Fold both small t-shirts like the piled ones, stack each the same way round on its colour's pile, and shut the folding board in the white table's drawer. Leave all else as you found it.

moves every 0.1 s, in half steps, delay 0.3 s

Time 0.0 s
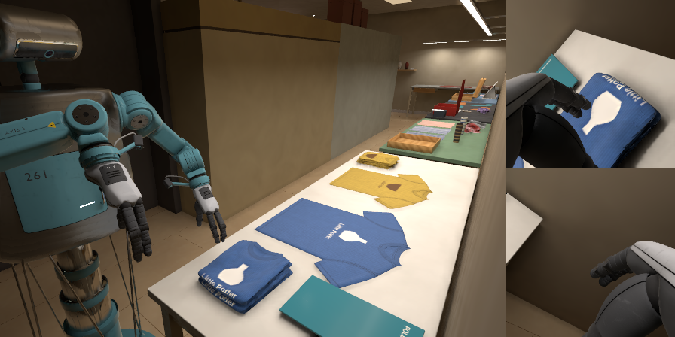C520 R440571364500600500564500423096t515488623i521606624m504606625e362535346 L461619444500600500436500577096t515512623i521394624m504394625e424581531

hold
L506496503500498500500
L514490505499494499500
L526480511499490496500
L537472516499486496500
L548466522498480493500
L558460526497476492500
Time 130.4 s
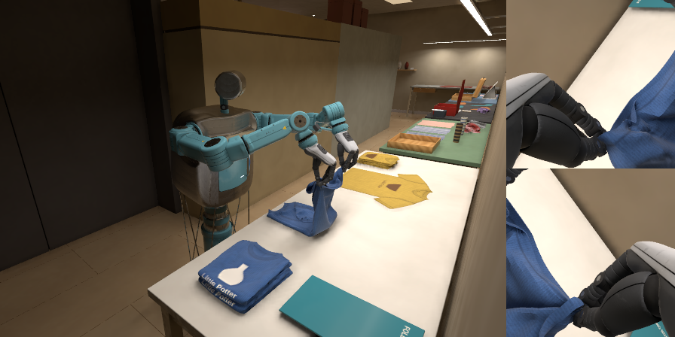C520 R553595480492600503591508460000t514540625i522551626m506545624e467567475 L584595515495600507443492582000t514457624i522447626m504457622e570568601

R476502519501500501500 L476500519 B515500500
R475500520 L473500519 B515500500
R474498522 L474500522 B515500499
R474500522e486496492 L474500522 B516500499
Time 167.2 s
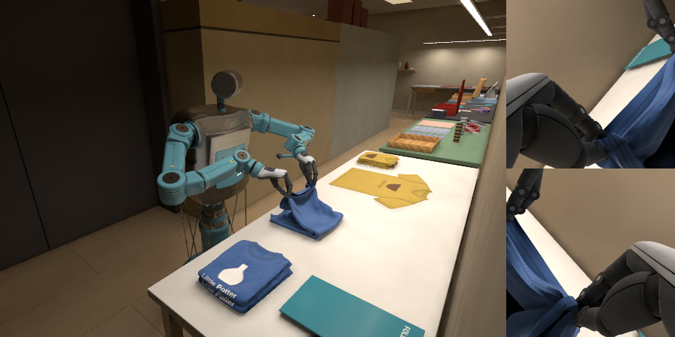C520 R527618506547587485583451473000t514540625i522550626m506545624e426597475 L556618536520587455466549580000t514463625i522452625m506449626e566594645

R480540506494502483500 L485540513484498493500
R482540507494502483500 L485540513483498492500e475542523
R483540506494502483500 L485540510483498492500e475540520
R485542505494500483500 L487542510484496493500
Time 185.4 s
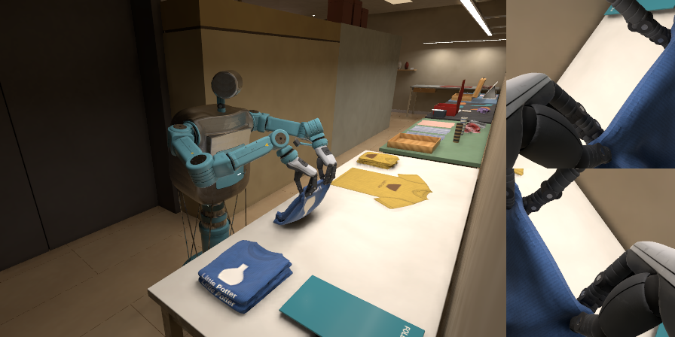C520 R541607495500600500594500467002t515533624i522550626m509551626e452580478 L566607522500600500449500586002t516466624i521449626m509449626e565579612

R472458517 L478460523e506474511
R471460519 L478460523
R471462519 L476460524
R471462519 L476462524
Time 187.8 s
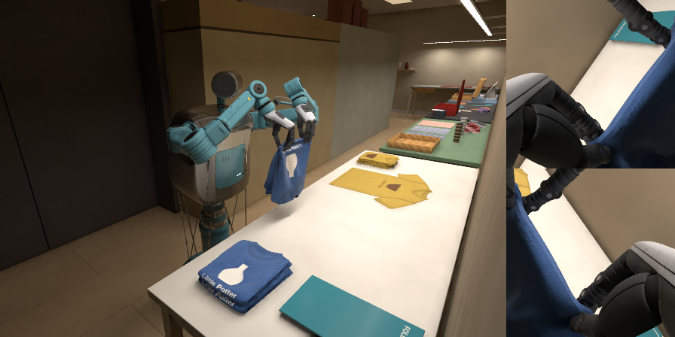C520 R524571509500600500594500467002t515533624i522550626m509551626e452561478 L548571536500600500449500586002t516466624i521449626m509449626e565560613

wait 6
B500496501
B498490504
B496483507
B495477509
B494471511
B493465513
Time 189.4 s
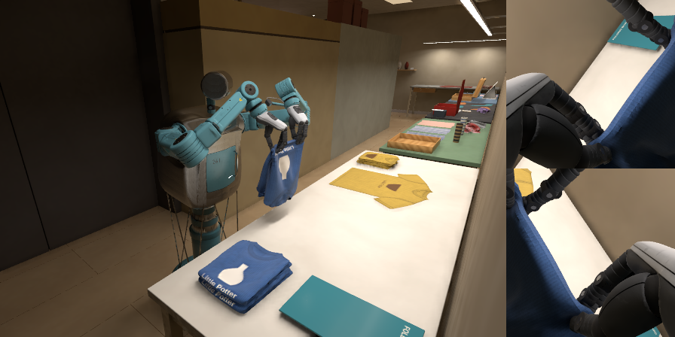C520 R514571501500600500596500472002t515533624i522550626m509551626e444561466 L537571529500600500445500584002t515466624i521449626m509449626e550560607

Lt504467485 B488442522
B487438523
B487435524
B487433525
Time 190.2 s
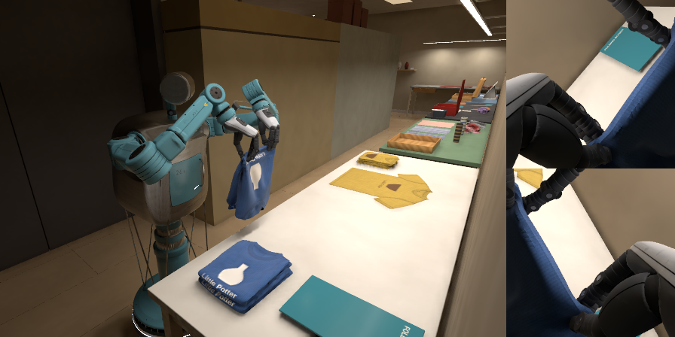C520 R487571476500600500599500486002t515533624i522550626m509551626e423560431 L506571507500600500434500575002t515466624i521449626m509449626e508560585

B486432526
B487433526
B488435525
R500500497 B488438523
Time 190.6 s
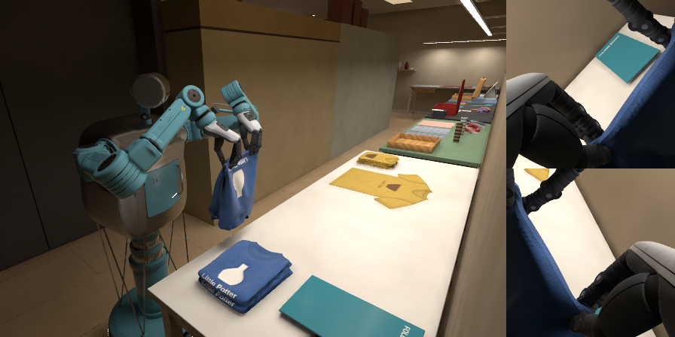C520 R473571459500600500600500494002t515533624i522550626m509551626e413560410 L490571492500600500428500569002t515466624i521449626m509449626e486560571

B488442522
B489445521
B490449519
B491454517
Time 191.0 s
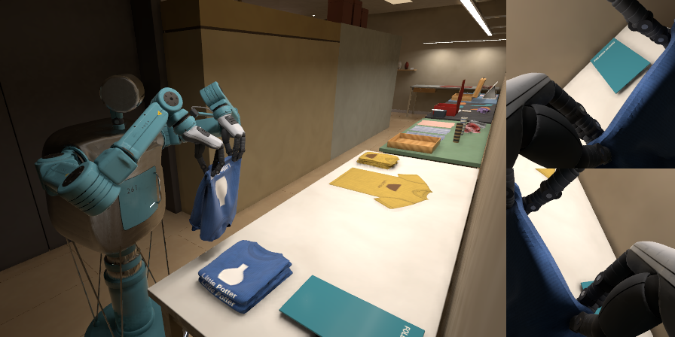C520 R463571444500600500600500501002t515533624i522550626m509551626e406560390 L476571477500600500423500564002t515466624i521449626m509449626e467560556

B491460516
B492465514
B494470511
B495476509
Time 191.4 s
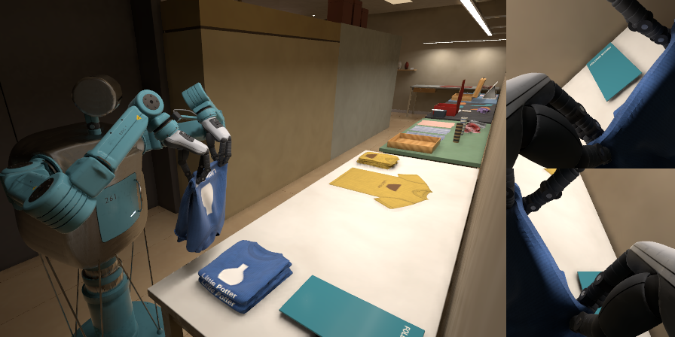C520 R455571431500600500600500507002t516533624i522550626m509551626e402560374 L467571466500600500419500559002t515466624i521449626m509449626e453560543

B496483507
B498490504
B499496502
B500496502
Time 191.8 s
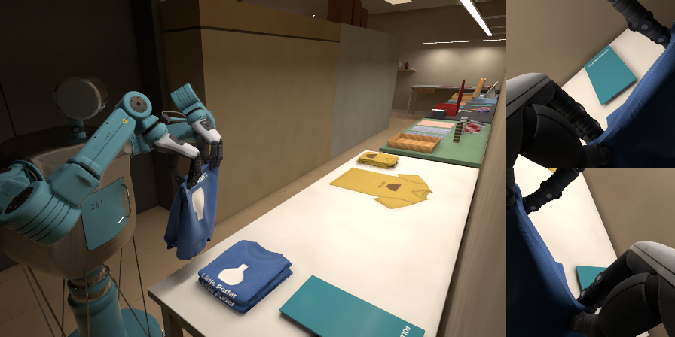C520 R452571425500600500600500510002t516533624i522550626m509551626e400561366 L462571459500600500418500557002t515466624i521449626m509449626e446560537

B501491506
B501484512
B501477517
B501470521
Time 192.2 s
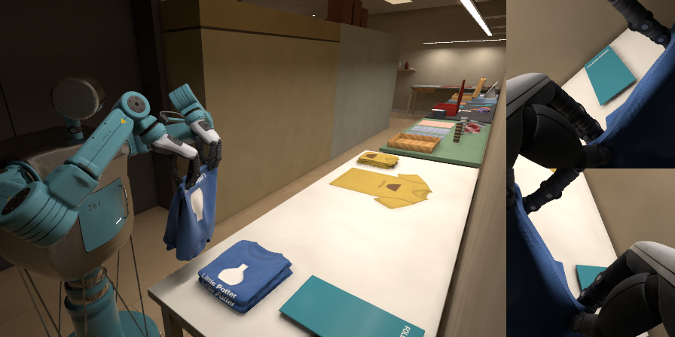C520 R451571424500600500599500511002t516533624i522550626m509551626e400560364 L462571459500600500417500556002t515466624i521449626m509449626e445560535

B502463526
Lm496514492 B503458531
B503453535
B504448538
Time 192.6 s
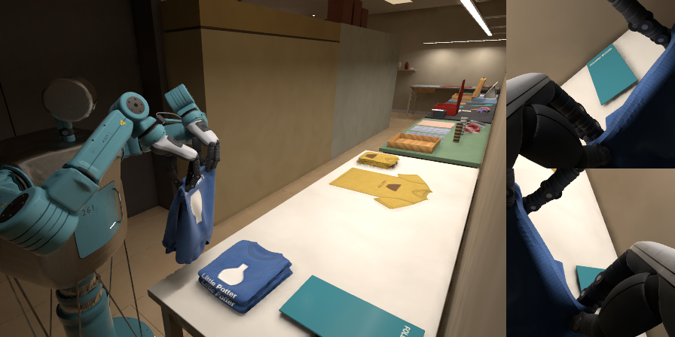C520 R452571419500600500599500517002t516533624i522550626m509551626e405560356 L461571455500600500414500550002t514466624i521449626m509449626e438560530

B504443541
B505440544
B505437546
B505434548
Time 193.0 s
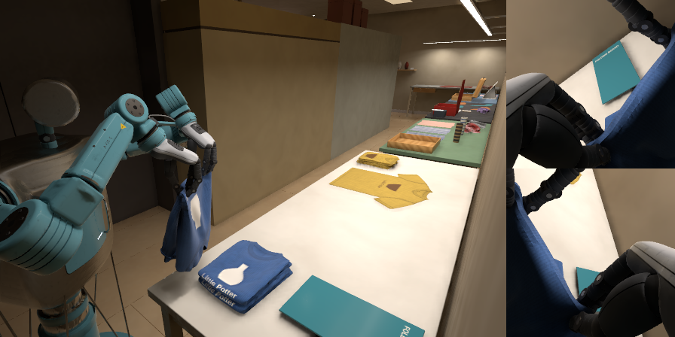C520 R455571411500600500596500529002t516533624i522550626m509551626e415560343 L459571447500600500408500540002t514466624i521449626m508449627e428560519

B506432550
B506431551
B506430551
B506430551
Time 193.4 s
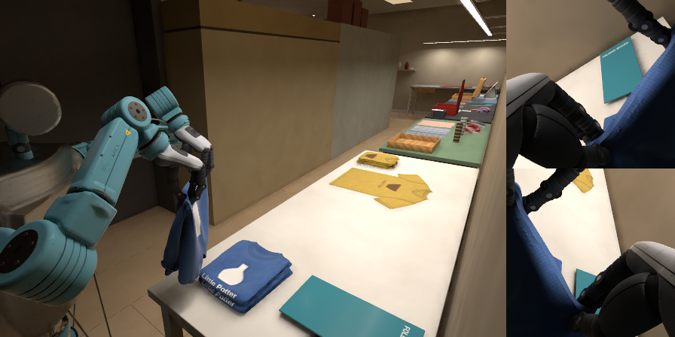C520 R459571400500600500590500543002t516533624i522550626m509551626e430560327 L458571436500600500403500526002t513466624i521449626m508449627e416560503

B506431551
B506433550
B505435548
B505437545
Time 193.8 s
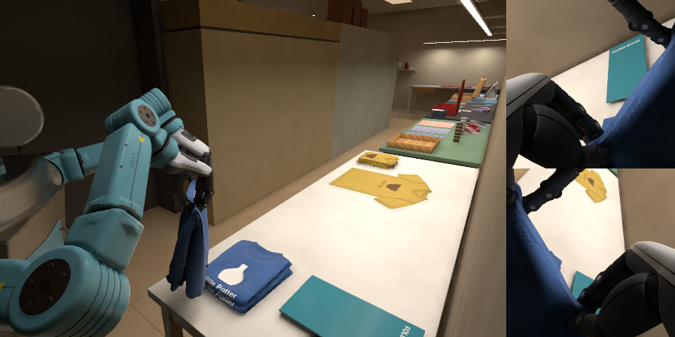C520 R467571388500600500581500558002t516533624i522550626m508551626e449560313 L459571424500600500400500508002t513466624i521450626m508448627e407560485

B505441543
B504445540
B503450537
B503455533
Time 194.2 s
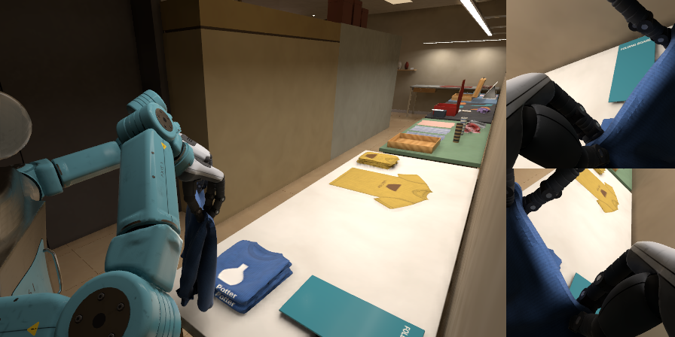C520 R473571381500600500574500568002t516533624i522550626m508550626e467560303 L461571416500600500400500496002t513466624i521450626m508448627e401560467

B503460529
B502466525
B501472521
B501479516
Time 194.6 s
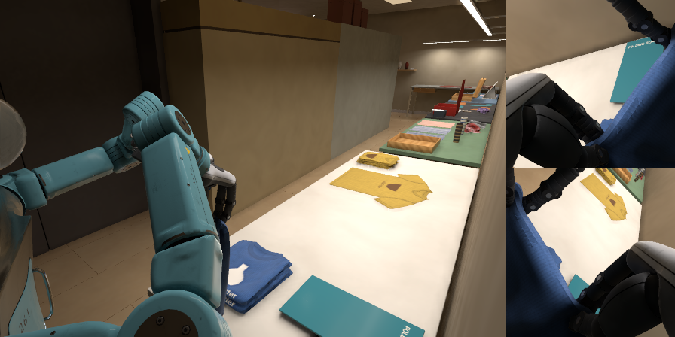C520 R479571376500600500566500575002t516533624i522550626m508550626e482560298 L463571409500600500401500485002t512466624i521450625m508448627e399560454

B501486510
B500493505
hold
hold
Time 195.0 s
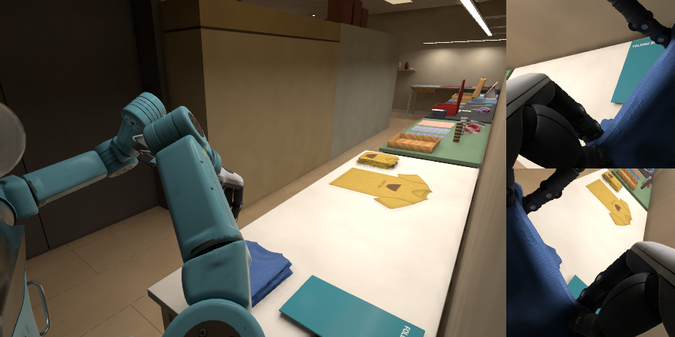C520 R482571374500600500562500578002t516533624i522550626m508550626e489560296 L465571406500600500402500480002t512466624i521450625m508448627e398560447

hold
hold
hold
hold
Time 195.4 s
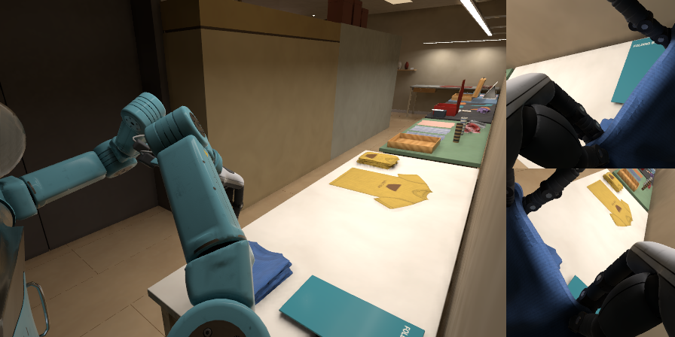C520 R482571374500600500562500579002t516533624i522550626m508550626e489560296 L465571406500600500402500480002t512466624i521450625m508448627e398560447

R500500500 L500500500
hold
Lt507466485
hold
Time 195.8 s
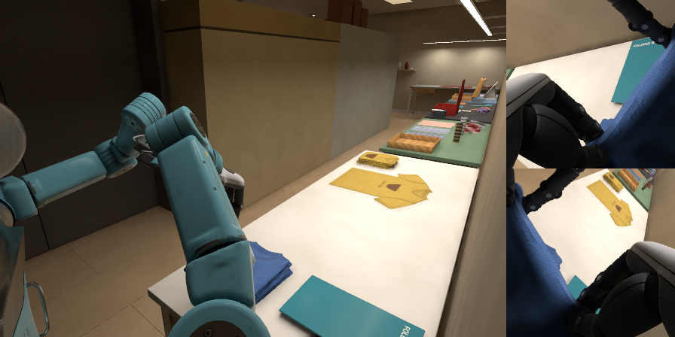C520 R482571374500600500562500579002t516533624i522550626m508550626e489560296 L465571406500600500402500480002t512466624i521450625m508448627e398560447

hold
Li498522489
hold
Lm497515492
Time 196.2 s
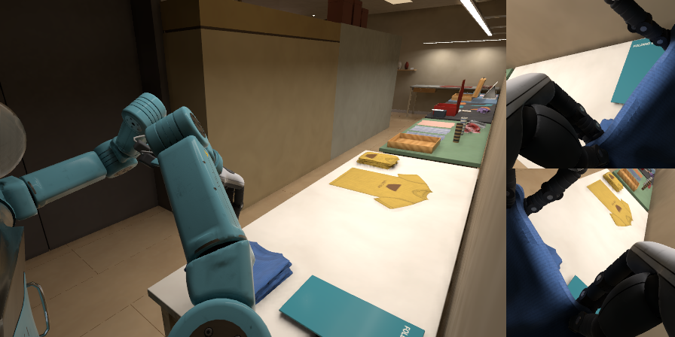C520 R482571374500600500562500579002t516533624i522550626m508550626e489561296 L465571406500600500402500480002t512467624i521451625m507448627e398560447

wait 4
R503498506501498499500 L499500507501498499500m499516492
R507498515 L499500516501496496500
R512500525504496499500 L502498524501494496500i497522489
R513500532507492496500 L505498532503492494500t508465485
R519500541508492494500 L505498538504490493500i497523488
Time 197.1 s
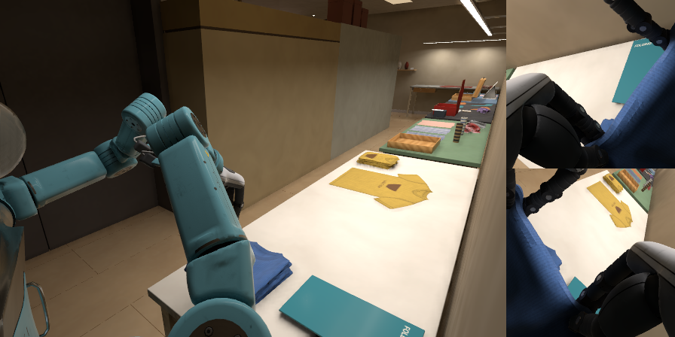C520 R483571376500600501561499579002t516533624i522550626m508550626e489561297 L465571407501600500402501479002t511467624i521450625m503449627e397560447

R519498549508490494500 L505500544504488490500t508464484
R521500553508490494500 L505500547504488490500
R522500552508490494500 L505500547504488490500
R524500550511490494500 L506500545504488490500
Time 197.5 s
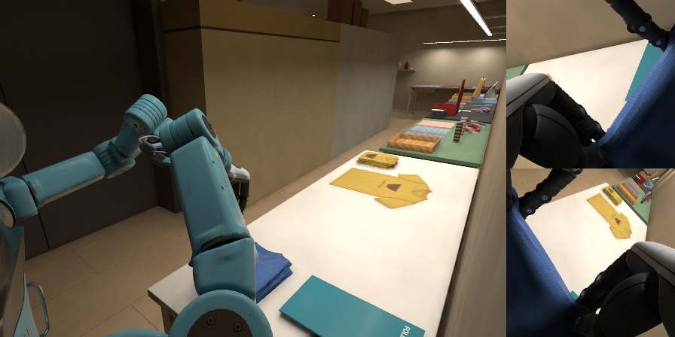C520 R486571385503600506556493582002t516533624i522550626m508550626e488562301 L467571415506600503404507472002t511467624i521451625m502449627e394561450

R522498552511490494500 L508500544504488490500
R522498552510490493500 L506500545504486490500
R521498553510490493500 L506500545506486491500
R521500553508490494500 L505500544506488491500
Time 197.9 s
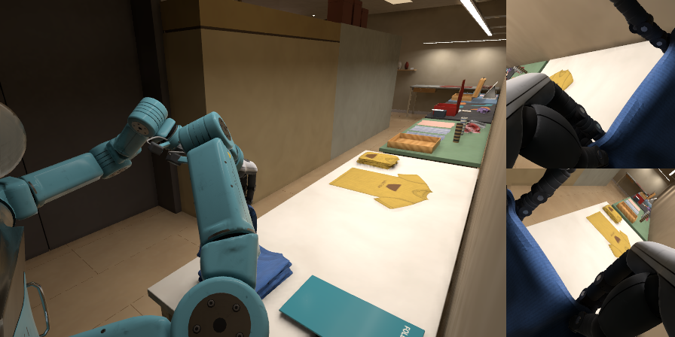C520 R491571397506599513550486585002t516533624i522550626m508550626e487564307 L469571424513599506408515464002t511467624i521451625m502449627e390563453

R522500552510490496500 L506500542504488490500
R525500552511490494500 L509500545505486489500
R525500552513488493500 L511502546505486489500
R526502550514488491500 L514504546505488486500m503516491
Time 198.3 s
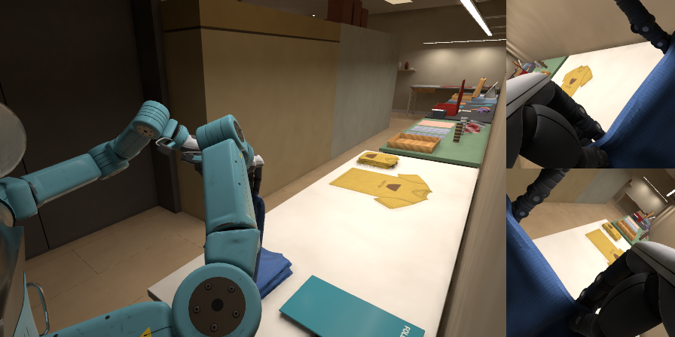C520 R496571409508598520543478588002t516533624i522550626m508550626e485564314 L470571434519598511413522456002t510467624i521451625m502449627e387564455

R528504549514492491500 L518504548505490486500
R529504548513496493500 L519506546507494487500e489508506
R532506548514498494500 L522508543508498489500e485508507
R535508545514500494500 L525508543508500489500
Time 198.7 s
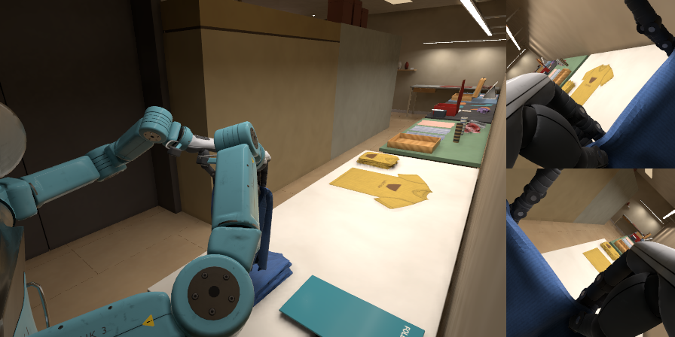C520 R501572420511595529535468588002t516533624i522550626m508550626e482566320 L474571444527595517420532449002t510467624i521451625m503449628e384567456

R536510543514500494500 L528510543508500489500
R538510542515500493500 L530512543508500486500
R539510543517500494500 L533512543510500484500
R538512542517502494500 L533512546510500484500
